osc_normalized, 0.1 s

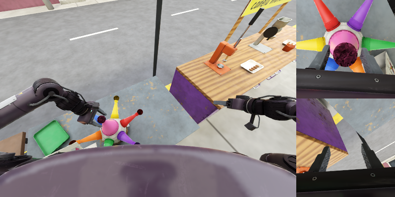R 392 -405 1165, 55 26 -80, 0 95 31, 62. L 327 268 1091, -5 -31 -95, -99 12 1, 62. Base. Head 0 57. Camera 123 -1 1641, 54 0 -84, 0 -100 0

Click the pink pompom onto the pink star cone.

[0.000, 0.000, 0.000, 0.000, 0.000, 0.000, -0.13, 0.009, 0.040, 0.120, -0.001, -0.013, 0.000, -0.13, 0.000, 0.000, 0.000, 0.000, 0.000]
